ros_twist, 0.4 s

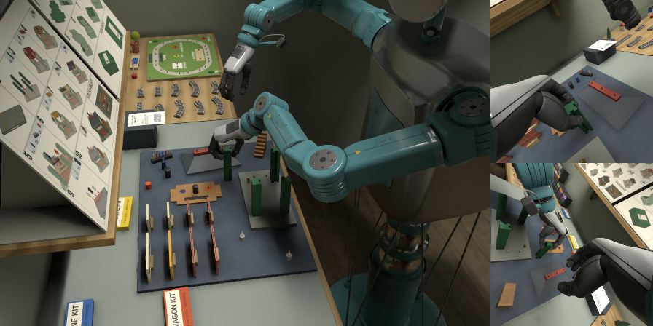R 469 -268 213, 4 3 -100, 77 64 5, 35, tips 15 22 124, 21 71 125, 4 72 125. L 517 -134 102, 2 -26 -96, -99 12 -6, 19, tips 15 -28 125, 21 -62 126, 4 -62 125. Base. Camera 634 1006 915, -12 -79 -60, -99 15 -1

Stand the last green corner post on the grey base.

right_twist: {linear: {x: 0.000, y: 0.000, z: 0.000}, angular: {x: 0.00, y: 0.00, z: 0.00}}
right_gripper: {position: 0.035}
right_thumb: {thumb_x: 0.000, thumb_y: 0.000, thumb_z: 0.000}
right_index: {index_x: 0.000, index_y: 0.000, index_z: 0.000}
right_middle: {middle_x: 0.000, middle_y: 0.000, middle_z: 0.000}
left_twist: {linear: {x: -0.004, y: 0.004, z: 0.035}, angular: {x: 0.00, y: 0.02, z: -0.12}}
left_gripper: {position: 0.002}
left_thumb: {thumb_x: 0.001, thumb_y: -0.024, thumb_z: -0.008}
left_index: {index_x: -0.001, index_y: 0.016, index_z: -0.005}
left_middle: {middle_x: 0.002, middle_y: 0.010, middle_z: -0.001}
cmd_vel: {linear: {x: 0.000, y: 0.000}, angular: {z: 0.000}}
